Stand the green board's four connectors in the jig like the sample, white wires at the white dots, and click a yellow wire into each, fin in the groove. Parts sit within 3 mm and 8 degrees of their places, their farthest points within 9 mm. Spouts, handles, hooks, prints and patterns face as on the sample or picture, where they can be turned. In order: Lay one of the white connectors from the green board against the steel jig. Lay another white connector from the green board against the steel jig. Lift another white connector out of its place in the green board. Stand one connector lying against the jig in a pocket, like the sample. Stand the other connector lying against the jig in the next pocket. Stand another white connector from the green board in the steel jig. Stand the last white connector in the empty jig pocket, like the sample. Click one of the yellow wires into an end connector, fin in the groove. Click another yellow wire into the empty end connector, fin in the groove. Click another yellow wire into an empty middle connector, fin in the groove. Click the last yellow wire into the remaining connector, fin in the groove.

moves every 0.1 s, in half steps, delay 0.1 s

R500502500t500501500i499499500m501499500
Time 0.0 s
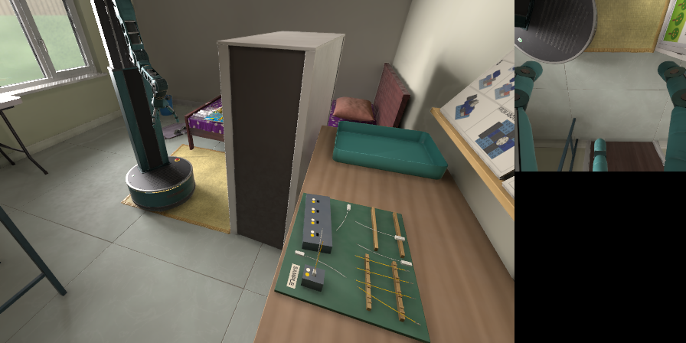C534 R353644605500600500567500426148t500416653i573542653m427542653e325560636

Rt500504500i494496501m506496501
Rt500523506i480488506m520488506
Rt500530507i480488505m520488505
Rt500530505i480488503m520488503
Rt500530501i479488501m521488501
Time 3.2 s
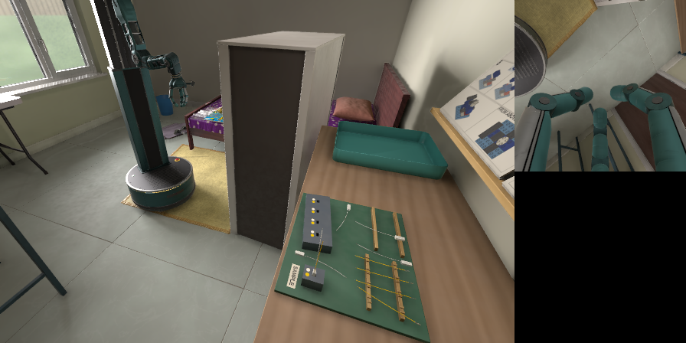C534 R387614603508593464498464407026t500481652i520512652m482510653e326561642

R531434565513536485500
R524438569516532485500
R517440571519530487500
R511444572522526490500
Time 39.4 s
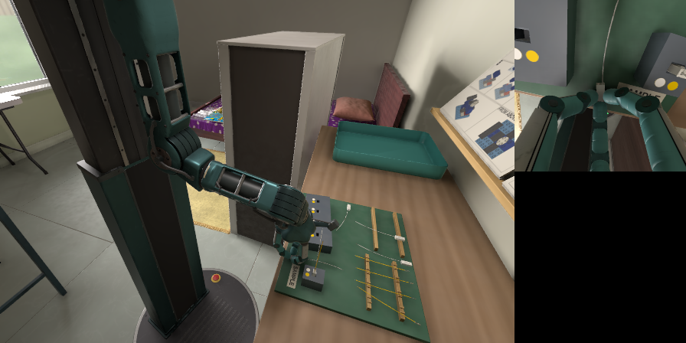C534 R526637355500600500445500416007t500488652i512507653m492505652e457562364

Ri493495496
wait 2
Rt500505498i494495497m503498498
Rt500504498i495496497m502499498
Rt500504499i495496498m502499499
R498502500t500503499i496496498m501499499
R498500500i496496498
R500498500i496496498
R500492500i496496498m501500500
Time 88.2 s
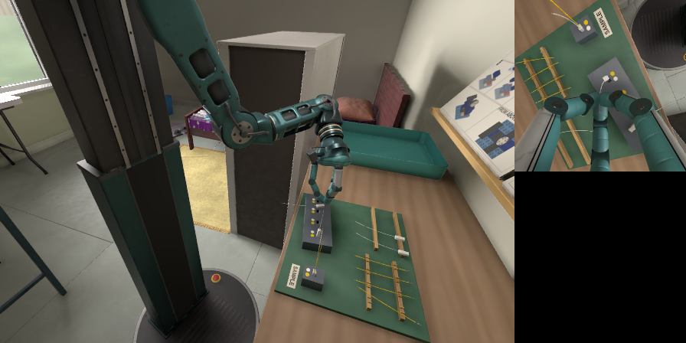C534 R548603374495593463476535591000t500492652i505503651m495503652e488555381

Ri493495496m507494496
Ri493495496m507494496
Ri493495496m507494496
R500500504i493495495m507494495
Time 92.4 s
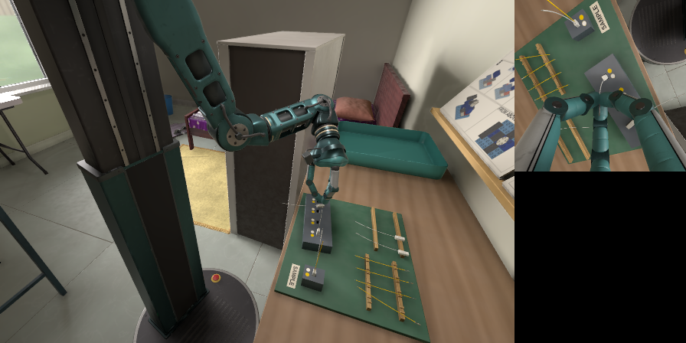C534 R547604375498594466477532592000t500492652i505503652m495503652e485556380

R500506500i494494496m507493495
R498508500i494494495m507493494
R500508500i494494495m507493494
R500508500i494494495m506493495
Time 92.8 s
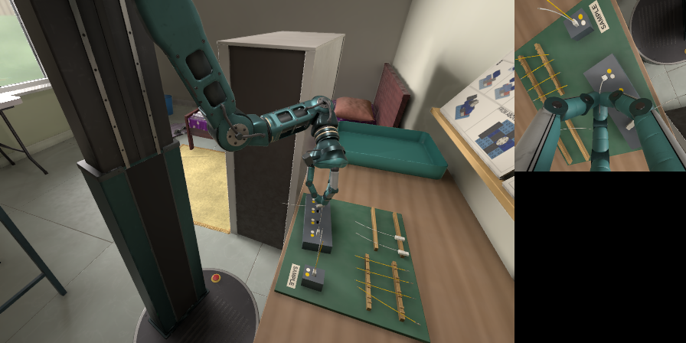C534 R546605375498594466477532592000t500492652i505503651m495503652e485556380

R500506500i494494495m506493495
Ri494494496m506493496
Ri494494496m506493495
Ri494494496m506493495
R500500500t500497500i502501500m498501500
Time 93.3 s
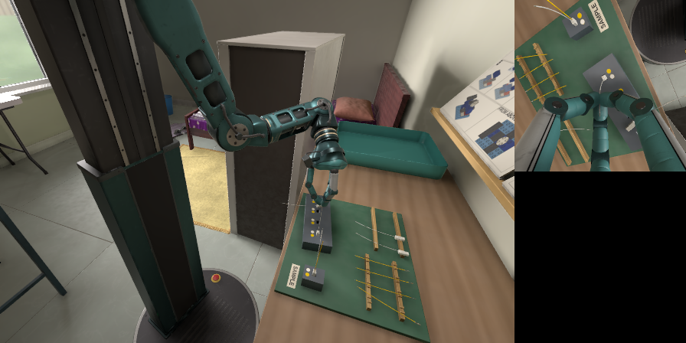C534 R546606375498594466477532592000t500492652i505503651m495503651e485556380

hold
Rt500497500i502501500m498501500
Rt500497500i502501500m498501500
Rt500497500i502501500m498501500
Rt500497500i502501500m498501500
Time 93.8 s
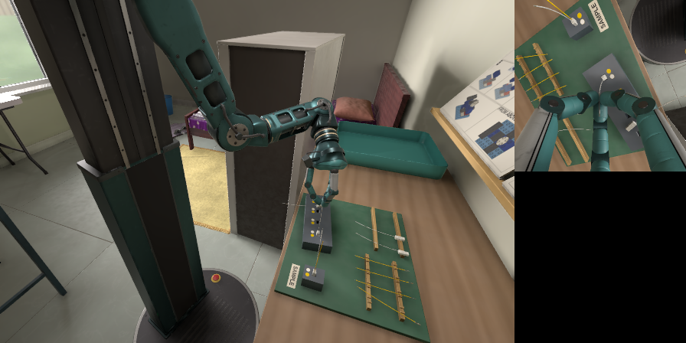C534 R547606375498594466477532592002t500489652i507504651m493504652e485556380

Rt500497500i503502501m498501500
Rt500497500i503502501m497502500
Rt500497500i503502501
Rt500497500i503502501m497502501
Rt500497500m497502501
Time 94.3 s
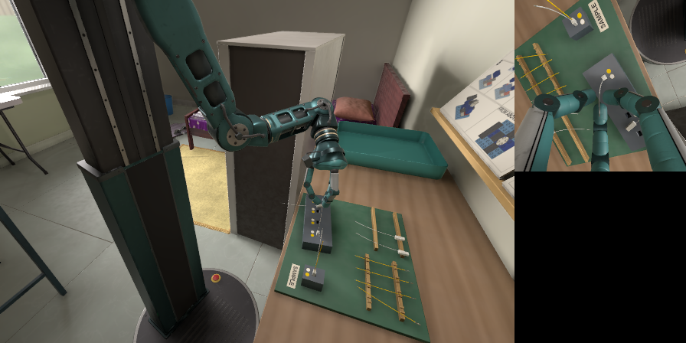C534 R547606375498594466477532592011t500484652i511506652m489506651e485556380

Rt500497500
Rt500497499
R500496502t500481501
R501472510500492504500t500480501
R501450520502480506500t500479501
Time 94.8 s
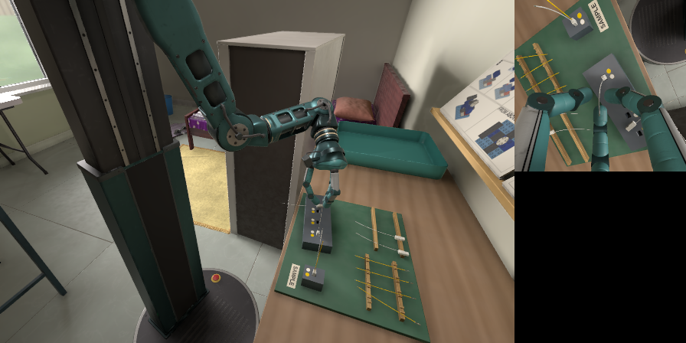C534 R547606376498594466477532592020t500477652i513508653m486508652e485556380

R496454526502470504500t500485500
R490474529500462502500
R486498531502458498500
R482520529504456494500
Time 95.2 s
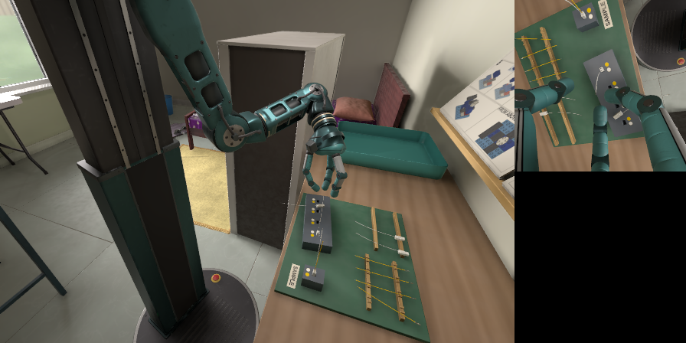C534 R546597381502594467457530585035t500454653i513508653m486508653e482557380

R482530529504456494500
R482530529504456494500
R482528527504456494500
R479530525504456494500
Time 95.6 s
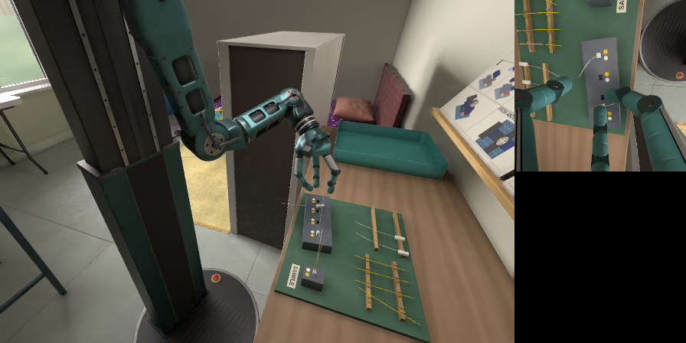C534 R542602388516595473433531567036t500452653i513508653m486508653e470561375

R478532527504456494500
R474536530504456494500
R464550534504460494500
R456560537504464494500
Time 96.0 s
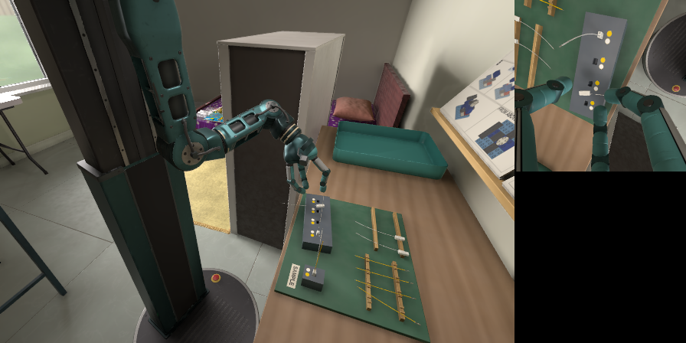C534 R538609394528594482416533542036t500452653i513508653m486508653e459562366

R456556533504468496500
R463544524504476498500
R481524513502488498500
R494508504502496500500
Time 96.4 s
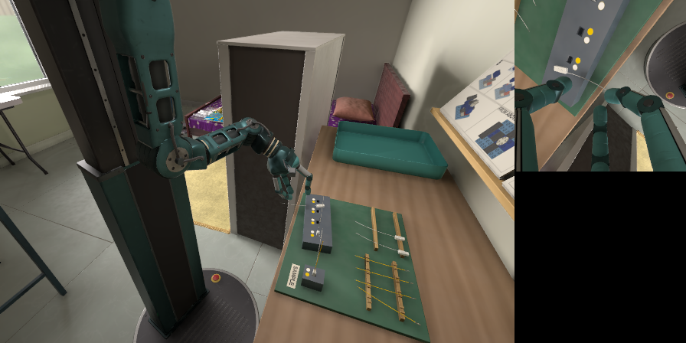C534 R529621401535593491409536523036t500452653i513508653m486508653e453562359

hold
hold
hold
R500500500
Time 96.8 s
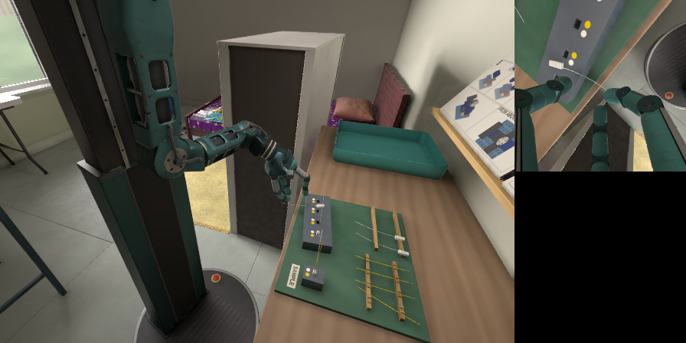C534 R529622402535593493409536521036t500452653i513508653m486508653e452562359

R500510500
R500528498498500500500
R502538498498498500500
R502536498
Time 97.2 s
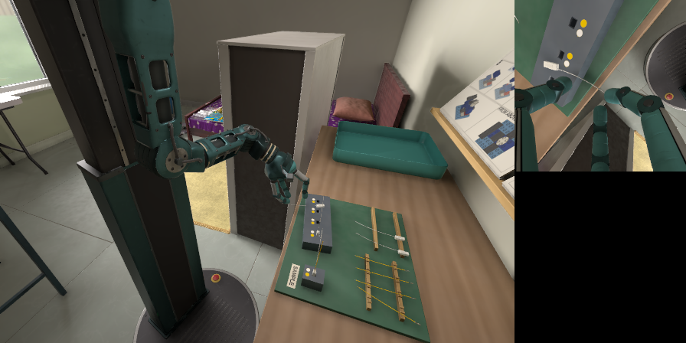C534 R528626401535593492409536521036t500452653i513508653m486508653e453562359

R500526498
R500518500
R500512500
hold
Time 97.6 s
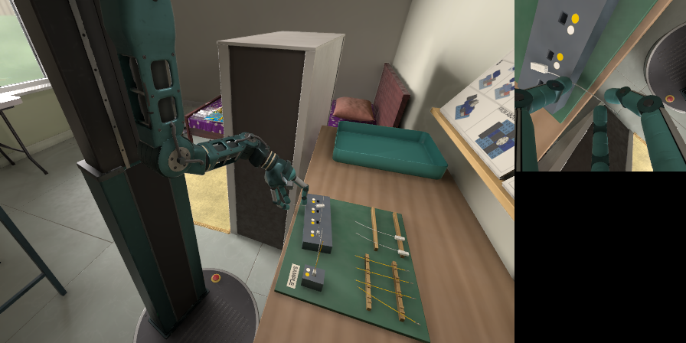C534 R529631401535593492409536520036t500452653i513508653m486508653e454562360

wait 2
Rt500505500i495497500m504497500
R498500500
Rt500505500m505497500
Rt500505500i495497500m505497500
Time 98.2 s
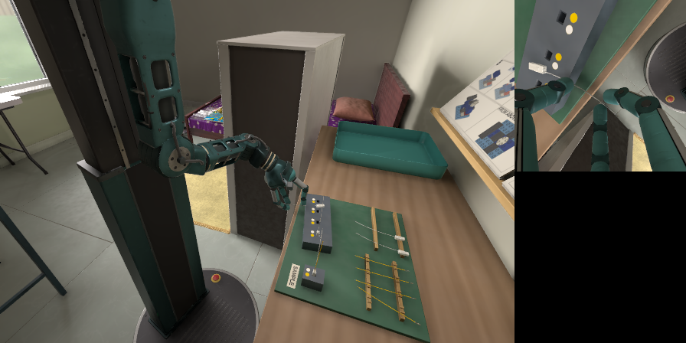C534 R529632401535593492409536520030t500455653i510506653m488507653e454562360

Rt500505500i495497500m505497500
R500496500t500505500m505497500
R500486500t500505500i499499499m501499499
R500474500t500505500
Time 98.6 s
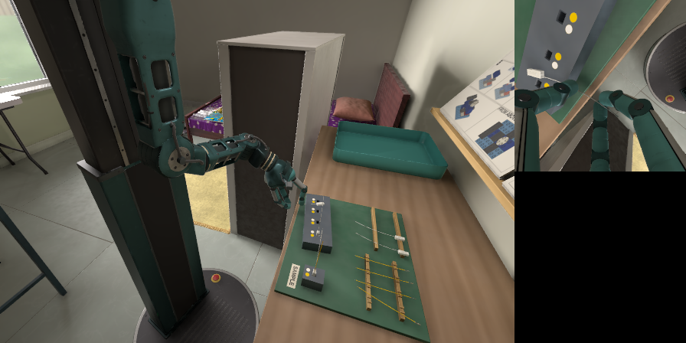C534 R528631401535593492409536520018t500461653i505503653m494504653e454562360

R502468500500502502500t500505500i502501500m498501500
R506464500t500505500i502501500m498501500
R510458497500500502500t500506500m498501500
R516454497t500506500i501501500
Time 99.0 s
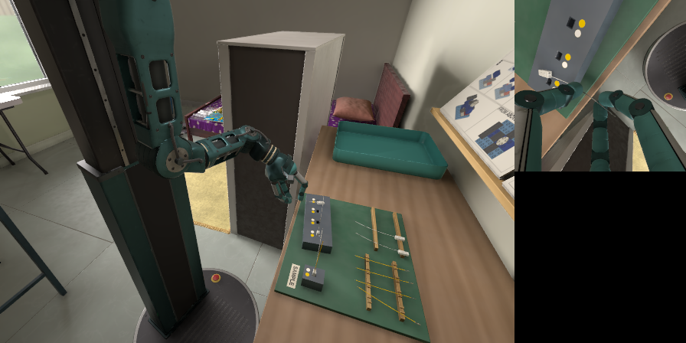C534 R529625401534594492409535521015t500467653i506504652m493504652e453562359

R524452495500500504500t500506500i502501500m498501500
R528452494502500504500t500506500
R532456492t500506500m498501500
R534462492500500502500t500506500
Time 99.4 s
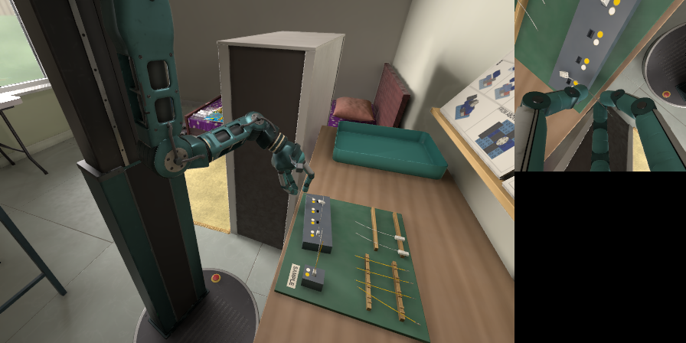C534 R533615400532595493408533521013t500475653i508504652m491505652e453562360

R536468492t500506500
R538472492500500502500t500506500
R538476492t500506500
R536480492t500506500
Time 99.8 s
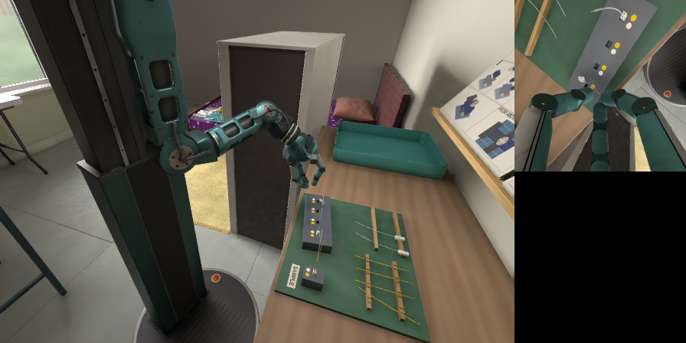C534 R540608399531595493407531521010t500481653i508505652m490506652e457562364

R528486494t500506500
R518492497t500506500
R506496498t500506500
R500494500t500506500
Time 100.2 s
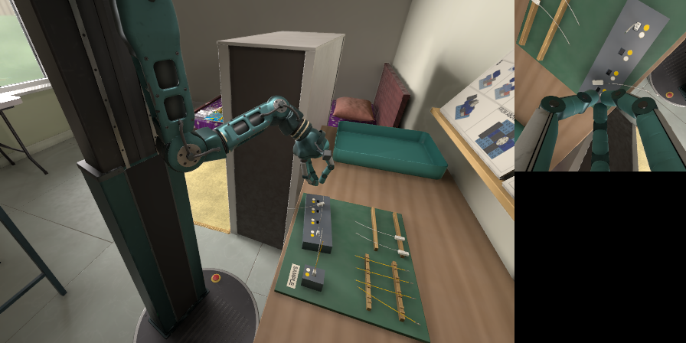C534 R547604397530595493407531521005t500489653i508505652m490506652e460562367

R494488500t500502499i498499499m502499499
R488482503t500505497i492496497m507496497
R476480505t500507495i488493494m511494495
R470478506t500503499i495497498m504498499
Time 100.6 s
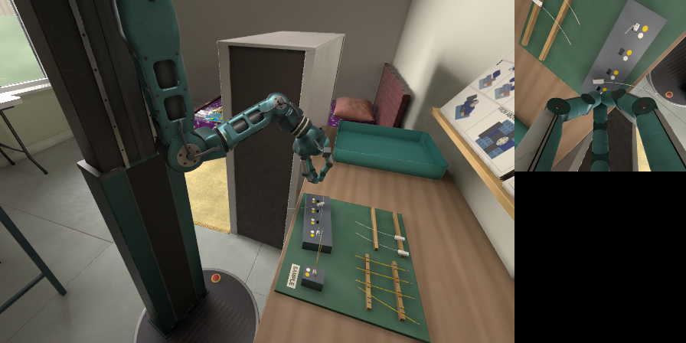C534 R546602397530595493407531521001t500493652i508504652m491505652e460562366

R478486503t500503499
R492494502
Rt500504498m503498498
hold
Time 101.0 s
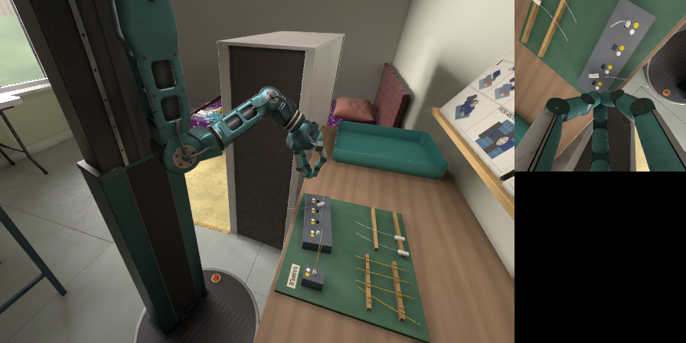C534 R542599398530595493407531521000t500493653i507504652m492504652e458562365

hold
Rt500503498
hold
hold
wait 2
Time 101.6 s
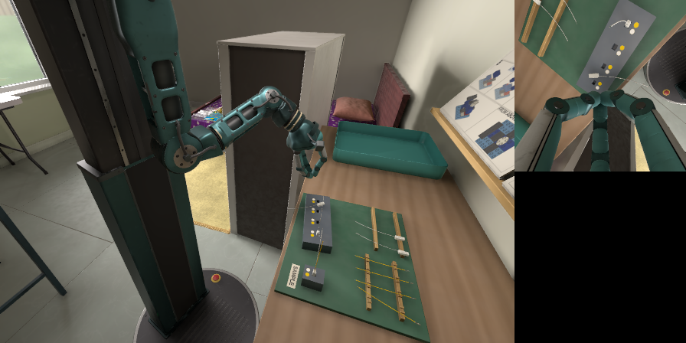C534 R542599398530595493407531521000t500492652i507504652m492504652e458562365

hold
hold
Rt500497499i503502500m497501500
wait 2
Rt500497500i502501500m497502501
Rt500497500i502501500
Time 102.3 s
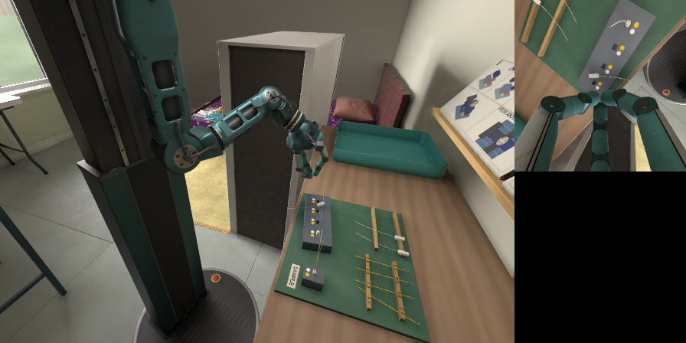C534 R542599398530595493407531521005t500490651i509505652m490506652e458562365

Rt500497500i502501500
Rt500497499i502501500
Rt500497500
Rt500497500
